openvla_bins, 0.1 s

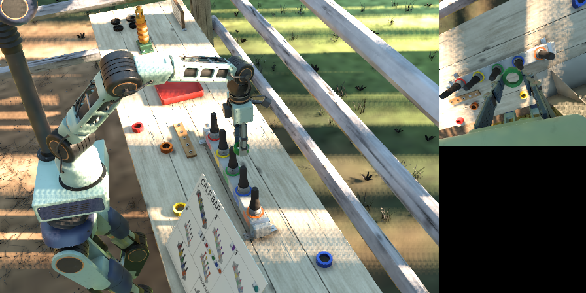R 68 -6 1566, 5 76 65, 22 63 -74, 47. Base. Camera 1268, -5 -75 -65

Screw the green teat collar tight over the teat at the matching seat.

123 122 143 127 117 118 79 128 128 128
